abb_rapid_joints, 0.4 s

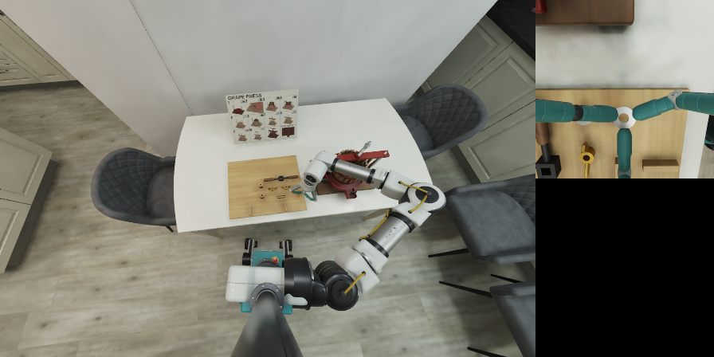R joints 110 53 -117 114 -89 72 81, 452 -186 803, 0 0 -100, -93 36 0, 18, tips 0 -14 166, 14 8 167, -14 7 167. Torso joints 271. Base. Camera 129 -4 1771, 39 2 -92, 4 -100 0
MoveAbsJ [110.2,52.5,-117.4,114.2,-89.1,72.0,80.6], vmax, fine, tool0;
g_MoveTo 17.6;
Set_thumb [0.0,-14.5,166.4];
Set_index [13.6,7.6,167.0];
Set_middle [-13.6,7.5,167.0];
Set_torso [270.7];
Set_base [0.0,0.0,0.0];

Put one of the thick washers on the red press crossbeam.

MoveAbsJ [117.8,69.3,-117.3,116.5,-86.6,80.8,66.2], vmax, fine, tool0;
g_MoveTo 2.6;
Set_thumb [0.0,-11.9,164.7];
Set_index [10.8,6.6,165.4];
Set_middle [-10.8,5.9,165.7];
Set_torso [271.8];
